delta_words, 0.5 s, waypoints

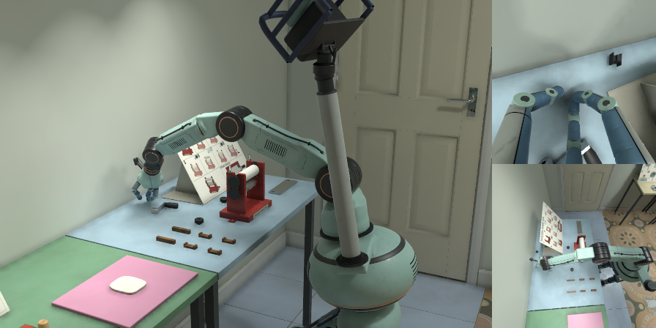R -380 805 2165, -22 85 47, 95 8 30, 12, tips 0 -27 147, 7 3 146, -7 4 146. Base. Camera 835, 0 30 95, 100 1 0

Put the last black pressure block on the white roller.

R right 36 up 24 away 95 tipaway 13 ccw 7 tipright 4 close 2t500500500i499500500m501500499
